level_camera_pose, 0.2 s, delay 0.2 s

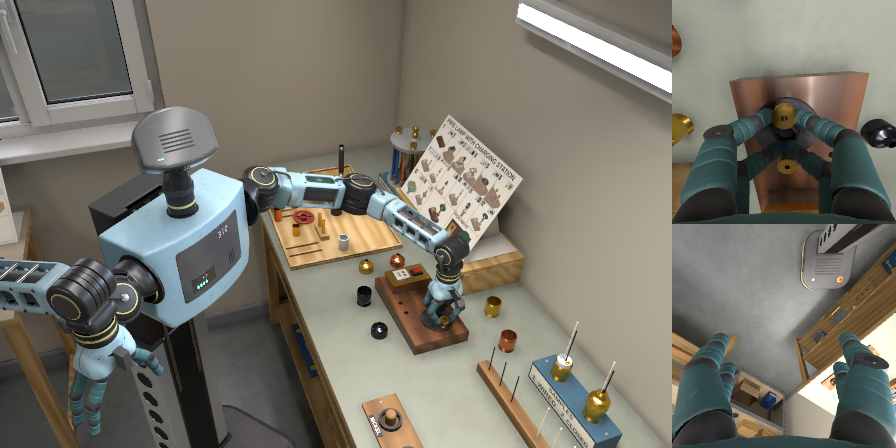R -343 751 564, 0 100 0, 51 0 86, 112, tips 19 -66 131, 19 66 131, -19 66 131, -19 -66 131. L 288 1104 1084, 0 100 0, -97 0 -26, 18, tips 19 17 131, 19 -17 131, -19 -5 127, -19 6 127. Base. Camera 1175, 0 59 80, 100 0 0
R414688391500600500551500586112t500500500i500500500m500500500r500500500 L572776521500600500403500474018t500500500i500500500m500500500r500500500 B500500500

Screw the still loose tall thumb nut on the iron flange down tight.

L575776521501600500407500536004t500484494i500524489m500510494r500490495
